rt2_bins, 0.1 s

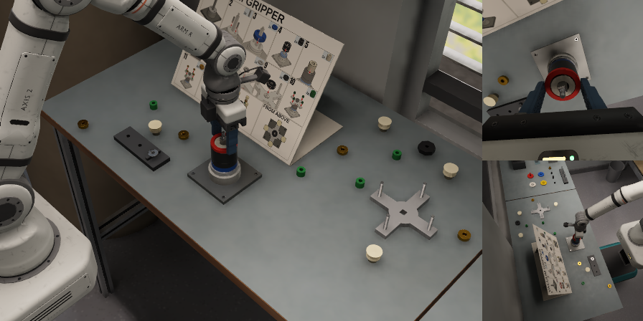R 514 -104 117, -1 1 -100, -29 -96 0, 57. Base. Camera -181 -833 1068, 50 49 -71, 70 -72 0

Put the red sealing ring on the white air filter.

0 128 128 128 128 128 128 98 128 128 128
